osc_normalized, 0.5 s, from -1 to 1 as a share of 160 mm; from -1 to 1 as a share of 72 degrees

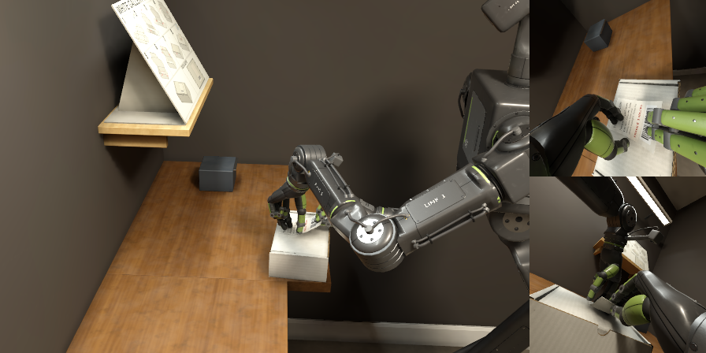R 423 -29 903, 87 2 -50, 50 -10 86, 0, tips 15 41 124, 24 50 126, 6 53 124, -10 43 56, -22 42 51. L 492 -3 889, -15 13 -98, -71 67 20, 33, tips 15 -23 124, 24 -70 125, 7 -71 125, -10 -40 66, -21 -39 59. Base. Camera 367 1228 1593, 15 -90 -42, -98 -17 3

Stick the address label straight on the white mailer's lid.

[0.000, 0.000, 0.000, 0.000, 0.000, 0.000, 1.00, 0.000, 0.000, 0.000, 0.000, 0.000, 0.000, 0.000, 0.000, 0.000, 0.000, 0.000, 0.000, 0.000, 0.000, 0.000, 0.000, 0.000, 0.000, 0.000, 0.000, 0.000, 0.30, 0.000, 0.000, 0.000, 0.000, 0.000, 0.000, -0.006, -0.005, 0.005, 0.000, 0.000, 0.000, 0.000, 0.000, 0.000, 0.000, 0.000, 0.000]
